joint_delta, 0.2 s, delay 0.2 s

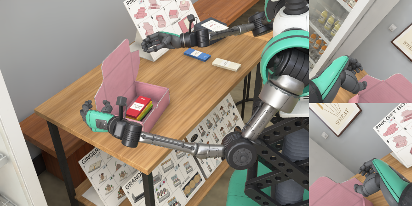R joints 31 45 -41 122 -18 -47 149, 590 -108 194, 68 71 -18, 72 -69 1, 35, tips 15 22 124, 21 71 125, 4 72 125, -12 72 122, -27 75 109. L joints 34 24 8 82 81 -51 27, 668 269 193, 34 -92 -18, -94 -34 0, 35, tips 15 -22 124, 21 -72 125, 4 -72 126, -13 -72 122, -27 -75 109. Torso joints 206. Base. Camera 177 1270 1040, 22 -75 -62, -97 -23 -6

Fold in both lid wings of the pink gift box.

R545416473420491510475496t500501500i500499500m500498500r500498500l500498500 L505462463505457545515496t500498500i500501500m500502500r500502500l500502500 B500500500
